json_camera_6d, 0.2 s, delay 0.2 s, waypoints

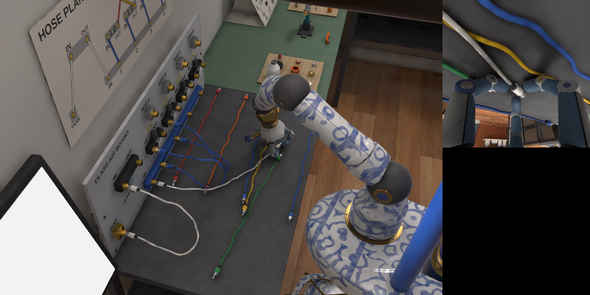R 209 0 1687, 28 58 76, 21 -82 54, 27, tips 0 -21 133, 18 11 132, -18 10 133. Base. Camera 2029, -1 -69 -72
{"arm": {"position": [0.209, 0.000, 1.687], "rotation": [-0.936, -0.007, 0.352, 0.209, -0.815, 0.540], "gripper": 0.027, "thumb": [0.000, -0.021, 0.133], "index": [0.018, 0.011, 0.132], "middle": [-0.018, 0.010, 0.133]}, "base": [0.000, 0.000, 0.000]}

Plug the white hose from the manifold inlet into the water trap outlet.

{"arm": {"position": [0.210, 0.002, 1.688], "rotation": [-0.936, -0.007, 0.352, 0.209, -0.816, 0.539], "gripper": 0.017, "thumb": [0.000, -0.016, 0.133], "index": [0.015, 0.008, 0.133], "middle": [-0.013, 0.007, 0.133]}, "base": [0.000, 0.000, 0.000]}
